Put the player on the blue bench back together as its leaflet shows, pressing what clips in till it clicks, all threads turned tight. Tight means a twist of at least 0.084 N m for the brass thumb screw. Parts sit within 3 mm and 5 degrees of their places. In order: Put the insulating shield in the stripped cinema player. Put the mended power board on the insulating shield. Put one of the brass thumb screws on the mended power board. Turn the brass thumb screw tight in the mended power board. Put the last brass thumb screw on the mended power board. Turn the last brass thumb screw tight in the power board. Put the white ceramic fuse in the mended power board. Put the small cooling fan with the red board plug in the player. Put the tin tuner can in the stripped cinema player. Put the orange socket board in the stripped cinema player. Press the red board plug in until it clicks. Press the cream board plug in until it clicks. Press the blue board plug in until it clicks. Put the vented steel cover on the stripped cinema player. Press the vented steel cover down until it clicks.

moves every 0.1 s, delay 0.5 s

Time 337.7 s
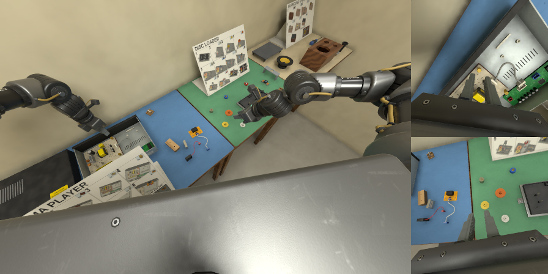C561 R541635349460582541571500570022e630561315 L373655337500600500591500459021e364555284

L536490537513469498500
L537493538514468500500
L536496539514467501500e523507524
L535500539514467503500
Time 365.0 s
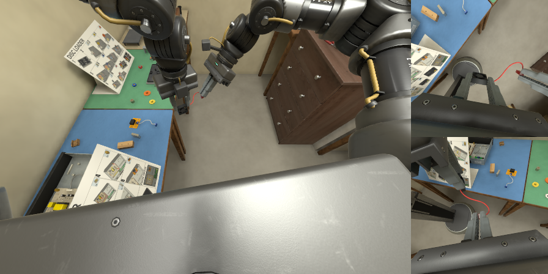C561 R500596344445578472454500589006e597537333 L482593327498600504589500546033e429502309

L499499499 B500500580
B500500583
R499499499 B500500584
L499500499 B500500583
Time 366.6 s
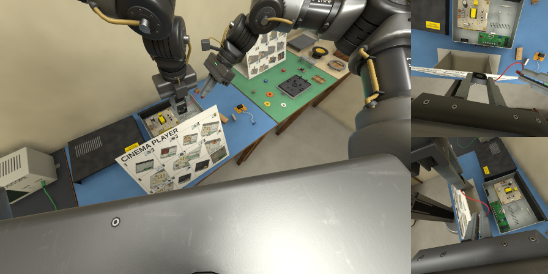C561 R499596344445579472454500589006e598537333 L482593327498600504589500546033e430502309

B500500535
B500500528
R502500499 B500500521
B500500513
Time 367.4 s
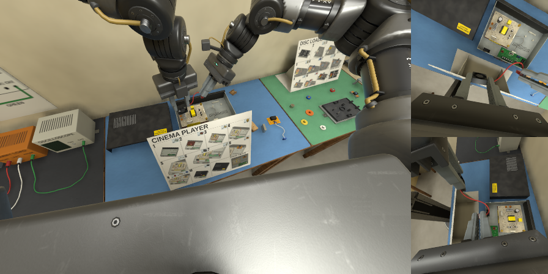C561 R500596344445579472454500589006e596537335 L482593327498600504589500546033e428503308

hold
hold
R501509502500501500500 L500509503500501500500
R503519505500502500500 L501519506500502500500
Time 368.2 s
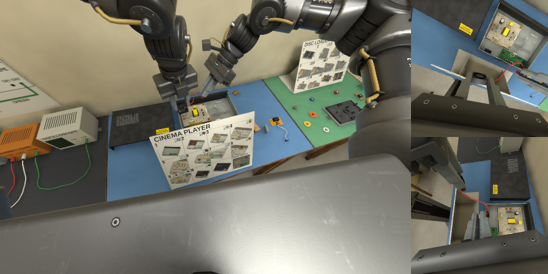C561 R500596345445579472454500589006e595537336 L482593327498600504589500546033e428502307

R505538509501505500500 L502539513501504500500
R505538510501505500500 L502539513501504500500
R505539510500504500500 L503538513500504500500e509526508
R505539510500504500500 L503538513500504500500e511526507
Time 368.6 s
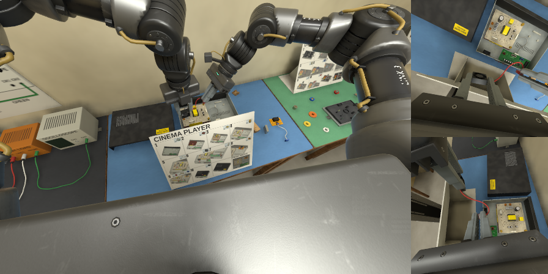C561 R502611348444579475459500591006e596546336 L483607332498600504591500541033e430513312

R505539510500504500500 L503538513501504499500e510527506
R505540510501505500500 L502539512501505499500
R504539509501505500500 L502538512501505500500
R504538508500504500500 L502538511500504500500
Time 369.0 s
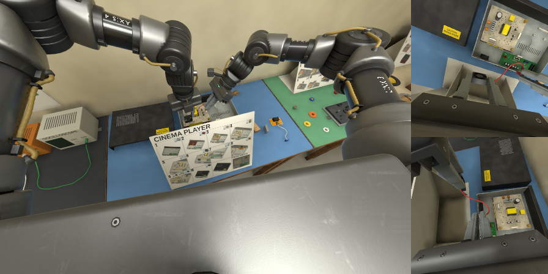C561 R504625352442579478465500594006e596553336 L484622337498600504593500536033e433522316

R503538506500503500500 L502538508
R502537504 L501538506501501500500
R500531502501501500500 L500532503501501500500
R500525501 L500524500e500526500
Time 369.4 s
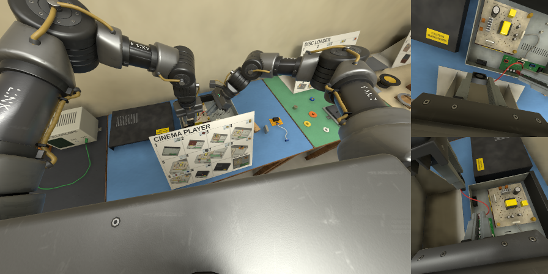C561 R506642356441579482470500596006e595563335 L485638342499600504595500530033e438534319

R500514500 L500513499
hold
hold
hold
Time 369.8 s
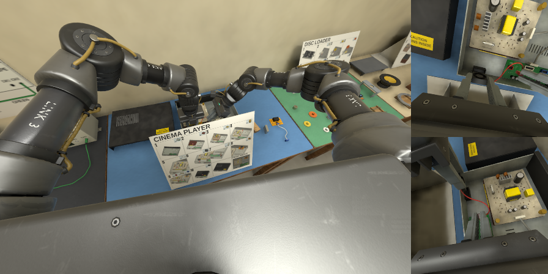C561 R507657358440579484474500596006e592572334 L486654346498600504596500527033e442547319

hold
hold
L499499500
hold
hold
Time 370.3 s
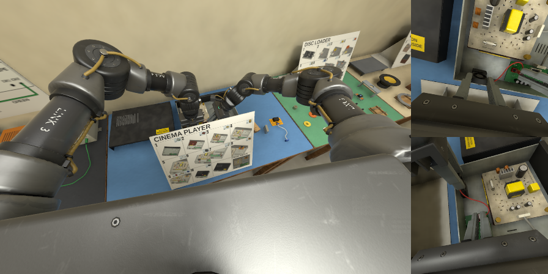C561 R507662359440579484474500597006e590577333 L486659346499600505596500527033e442554320

hold
R501503498 L501502498
R501507498499499500500 L502504497
R501508498 L502505497
R500506499 L501505498
R500504499 L500505499
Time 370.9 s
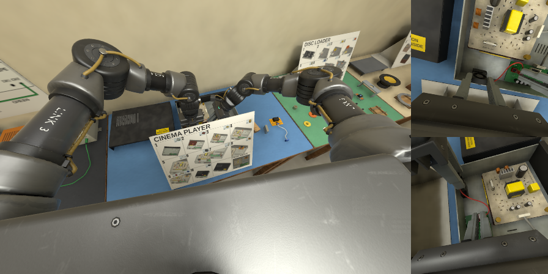C561 R507662359440579484474500597006e590576333 L486659346499600505596500527033e442553320

L500505499
hold
L500501500
hold
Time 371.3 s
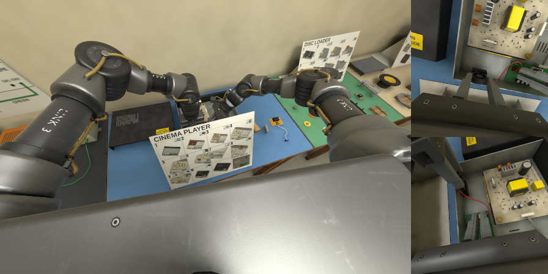C561 R507665358440578483473500596006e589578333 L486660345499600505596500527033e442554319

hold
hold
R500501501 L500501500
R500503501501500499500 L500503500
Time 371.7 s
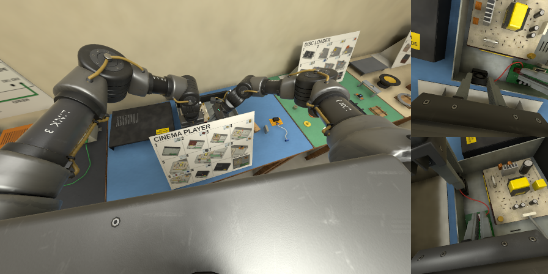C561 R507666358440579483473500596006e589578333 L486662345499600505596500527033e443556319

R500504500 L500504500
R500504500 L500504500
R500503500 L500503500
L500504500
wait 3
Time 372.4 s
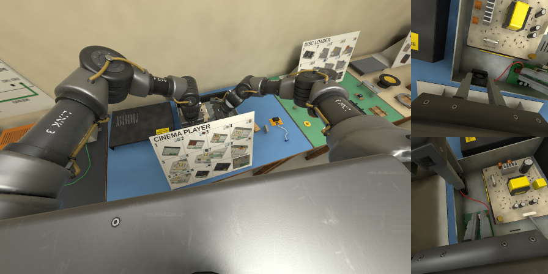C561 R507666358441579484473500596006e589579333 L486663345499600505596500527033e443557319

hold
R500500500500500500510 L500501500500500500512
hold
hold
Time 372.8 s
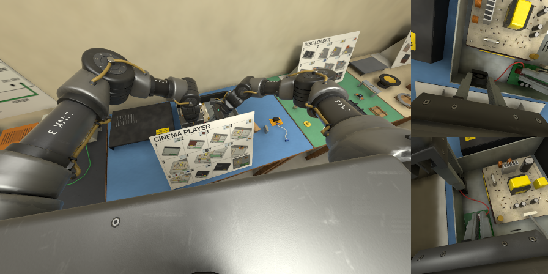C561 R507667358441579484473500596006e589579333 L486664345499600505596500527033e443558319

hold
hold
hold
hold
hold
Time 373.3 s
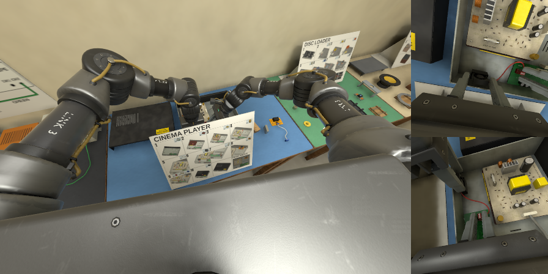C561 R507667358441579484473500596016e589579333 L486664345499600505596500527045e443558319

R504491501 L500488500
R509481502500501500500 L497477501
R516472505500506499500 L485470508504501501500
R524470507500512497500 L472471515507502502500
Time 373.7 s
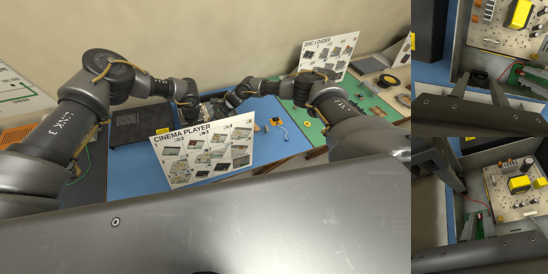C561 R507667358441579484473500596016e589579333 L486664345499600505596500527045e443558319

R536473512501522494500 L461471520510502503500
R546482514500530491500 L456473520511502503500
R554487512499534489500 L452472517512502503500e461470494
R557490509498536489500e536485483 L451471513512502503500
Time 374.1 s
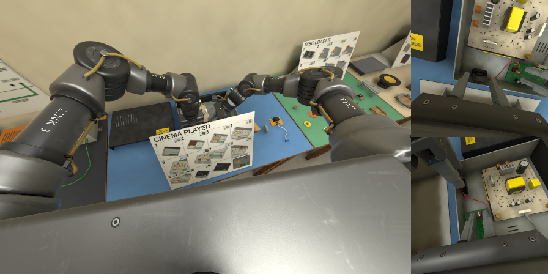C561 R510662359441579485475500597016e591577333 L485658345499600505596500527045e442555319

R557494504497536490500e532486483 L451471509512502503500
R557497499496536490500 L451472505512502503500e451482485
R558500494494535491500 L451473500511502503500e446488481
R558502491493535492500 L450472497511502503500
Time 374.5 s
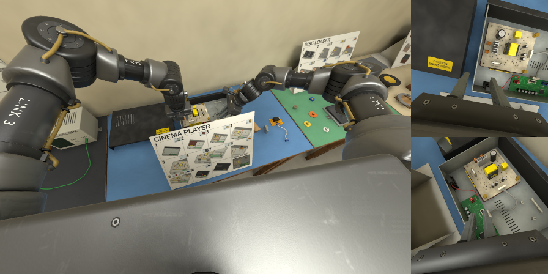C561 R526653364448585504509500600016e607570329 L469647353495598520597500524045e429544319

R556506487492534493500 L452473493511502502500
R555509484491533493500 L454474490511502502500e447495470
R554512480491533495500 L459477488510502502500e450500469
R551513478491531496500 L465481489508502502500e461498472
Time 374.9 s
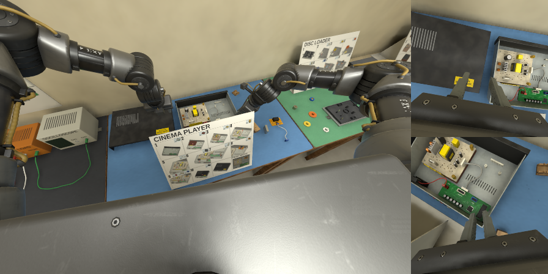C561 R550650365468592523558500582016e621565322 L448635357492593537598500521045e411533315

R545513478492527497500 L480489493505501501500
R536511482493521498500
R521507489496512499500
L501500501
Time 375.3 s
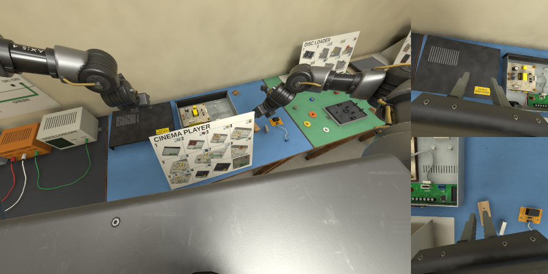C561 R573653359488597522589500545016e629563315 L429623353491585551598500517045e389528304

R500500500
hold
hold
L500500500
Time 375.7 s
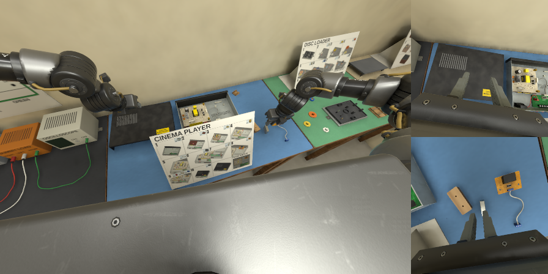C561 R591658351498599514599500511016e636563309 L422620351491582557599500516045e379528297

R501502500500501500512
R501512503
R501522504499502500500
R500525504499502500500
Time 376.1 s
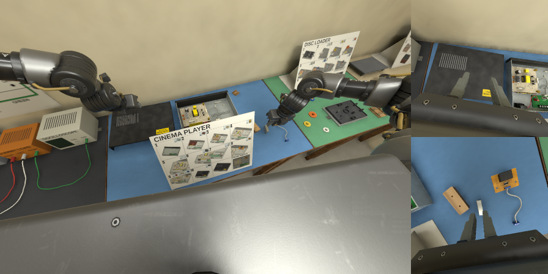C561 R591658351499599514600500509016e637563308 L422620351491582556599500516045e379528297

R500522504500502500500
R501518502
R501513501
R500508499
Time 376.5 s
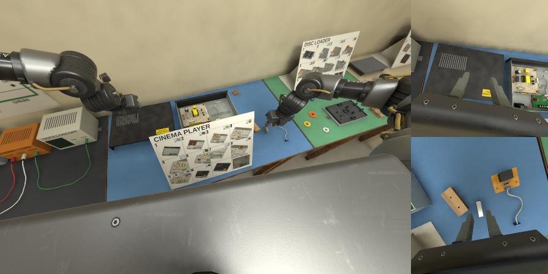C561 R591661351499599514600500508028e636564308 L422620351491582557599500516045e379528297

R500502500
hold
hold
hold
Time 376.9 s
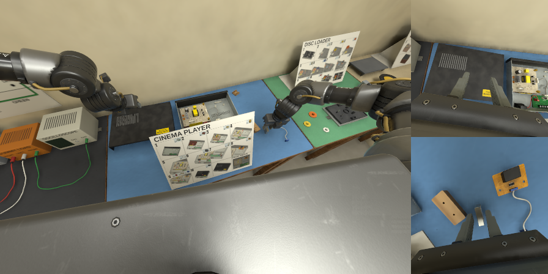C561 R592670352499599513600500506028e633569310 L422620351491582556599500516045e379528296

R500500500500500500472
hold
hold
hold
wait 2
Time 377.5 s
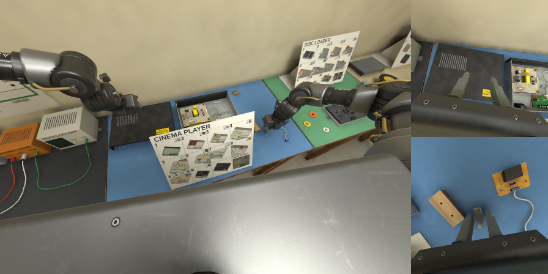C561 R592671353499599513600500506028e633570310 L422620351491582556599500516045e379528297

R500495500
R500487500
R496478501
R489471503500499500500
R476473507500497500500e488488515
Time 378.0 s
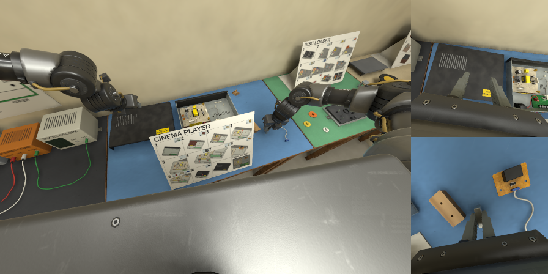C561 R592671353499599513600500506012e633570310 L422620351491582556599500516045e379528297

R460481512500495500500e475491526
R449487515499493500500e466497531
R446489516499493500500e461500531
R447489516500493500500e459499529
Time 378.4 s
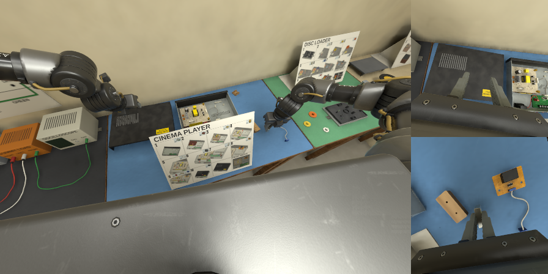C561 R591665353499599514600500506012e634568310 L422620351491582556599500516045e379528297

R448489515500493500500
R449493514500493500500
R454502513501494500500
R466516510501496500500
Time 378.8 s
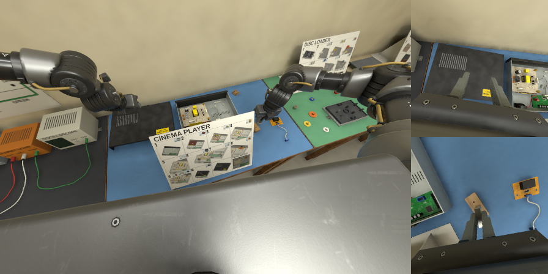C561 R574657358498599513599500514012e625564318 L422619351491582556599500516045e379528297

R483528505
R496527501
R501515499
hold
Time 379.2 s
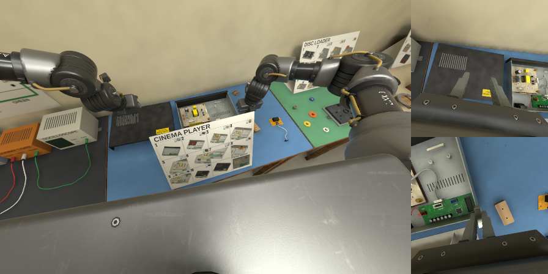C561 R552654365497599513597500524012e608564330 L422620351491582557599500516045e379528297

hold
R500500500
hold
R500503500500499500500
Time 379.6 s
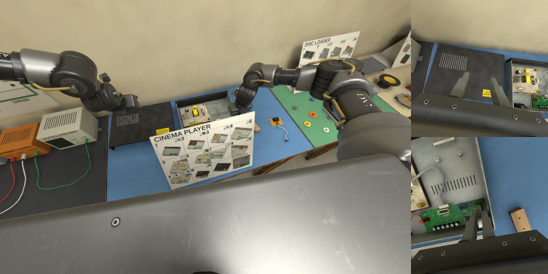C561 R546663366497599513596500526012e598570332 L422620351491582556599500516045e379528296

R500506500
R500507500501499500500
R500507500
R500507499
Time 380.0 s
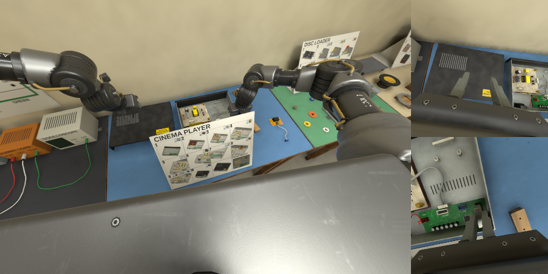C561 R546663367496599513597500526012e599570333 L422620351491582557599500516045e379528297

R500507500
R500509500
R500512500
hold
